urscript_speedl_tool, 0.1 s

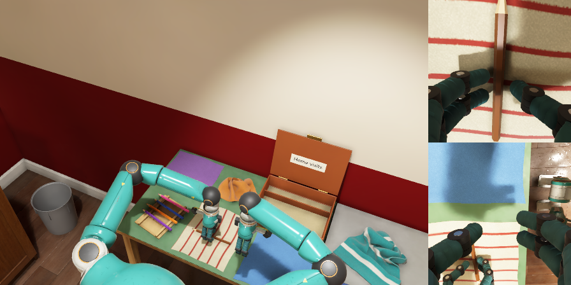R 118 1178 775, 0 100 0, -43 0 -90, 34, tips 0 -26 145, 12 25 147, -12 25 147. L -5 1314 918, 1 100 0, 43 -1 90, 20, tips 0 19 146, 12 -18 146, -12 -18 146. Base. Camera 1336, 0 66 75, 100 0 0

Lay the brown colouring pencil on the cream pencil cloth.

speedl(in_tool([0.000, 0.000, 0.000, 0.00, 0.00, 0.00]), a=5) # right
rq_move(185) # right
set_thumb([0.000, 0.000, 0.000]) # right
set_index([0.000, 0.000, 0.000]) # right
set_middle([0.000, 0.000, 0.000]) # right
speedl(in_tool([0.037, -0.002, -0.144, 0.00, 0.00, 0.00]), a=5) # left
rq_move(213) # left
set_thumb([0.000, 0.000, 0.000]) # left
set_index([0.000, 0.000, 0.000]) # left
set_middle([0.000, 0.000, 0.000]) # left
set_base([0.000, 0.000, 0.00])
